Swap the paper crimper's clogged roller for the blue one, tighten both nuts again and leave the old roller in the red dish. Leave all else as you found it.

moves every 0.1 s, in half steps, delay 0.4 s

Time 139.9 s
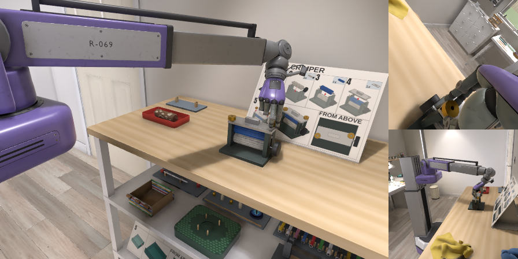C524 R563575433500600500470500405019t510530621i525562623m506565622r492528565l483531556e546523448

Rt507511497i498494499m500495498r500500499
Rt499500500i500499500m501500500r500501500
Ri500501500m500501500r499500500
Rt500499500r500500499
R498490500500494500500i499501500m499501500r500500499
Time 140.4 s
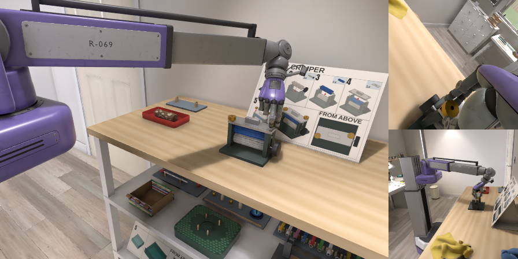C524 R563575433500600500470500405019t511529622i525562623m506565622r492528565l483531556e546523448

R498474498500486500500t501499500m500501500
R494456497500464500500t501495500i500504500m500505500r500500501l500500501
R487444496500434500500t503493500i499512499m500508500r500501506l500500502
R479436491500412500500t503491500i499512499m500510500r500501507l499500507
R470428486500402500500t503495500i499508499r499502509l499501510
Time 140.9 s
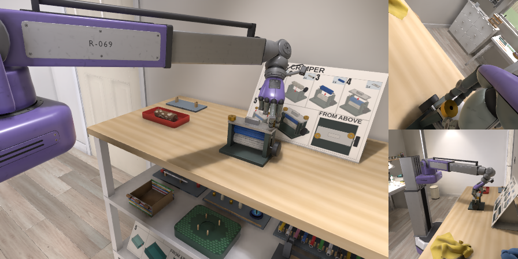C524 R563574433500600500472500404024t510527622i525565623m506567623r492529565l483531556e546522448

R465422483500400500500i500502500m500502500r499502507l499501507
R461420483500398498500l500501506
R466428485500400498500r500501502l500501505
R470438486500402498500t501500500r500500501
R478460489502414500500
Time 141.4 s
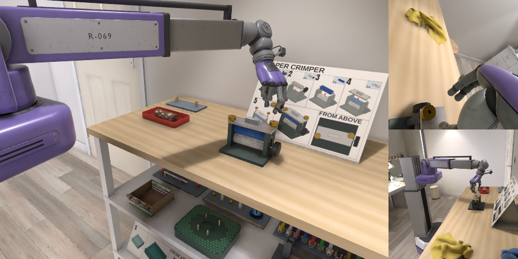C524 R558560432499600500534500406044t514519622i524577623m506578623r491530574l482532565e528511444

R487488492502434500500
R495504497502458498500
hold
R500500498500494500500
hold
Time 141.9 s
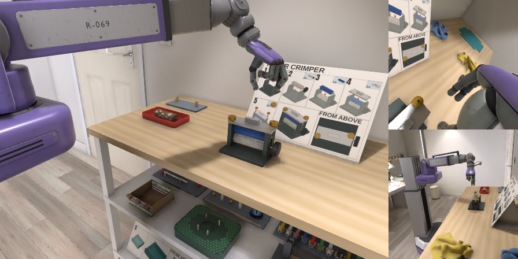C524 R551545429499600500591501459044t515518622i524577623m506577623r491531578l482532570e504498426

hold
hold
hold
hold
hold
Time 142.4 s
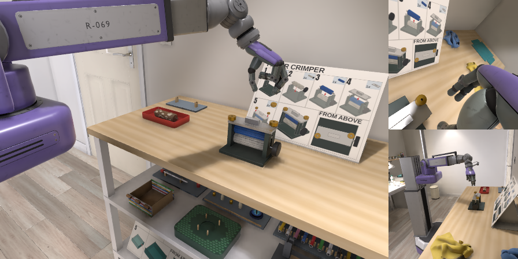C524 R551546428500600499596500472044t515518622i524577623m506577623r491531578l482532570e502498421

hold
hold
hold
hold
hold
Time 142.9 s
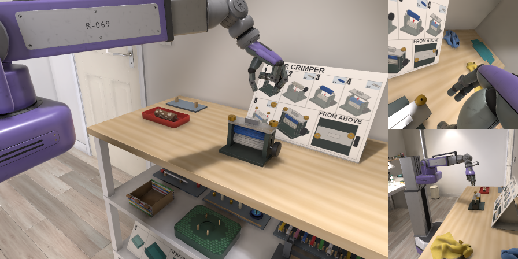C524 R551546428500600500596500472044t515518622i524577623m506577623r491531578l482532570e502498420

hold
hold
hold
hold
hold
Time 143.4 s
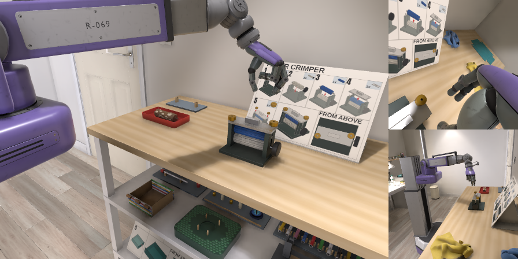C524 R551546428500600500596500472044t515518622i524577623m506577623r491531578l482532570e502498420

done
